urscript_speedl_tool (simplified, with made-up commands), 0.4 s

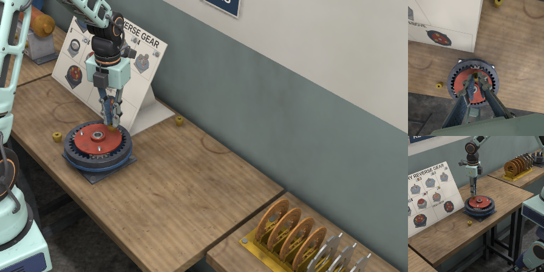R -191 815 1037, 0 100 0, 94 0 -34, 13. Base. Camera 934, 5 64 77, 100 -7 0

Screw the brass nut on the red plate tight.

speedl(in_tool([0.001, -0.001, 0.005, 0.00, 0.01, -1.54]), a=5)
rq_move(231)
set_base([0.000, 0.000, 0.000])
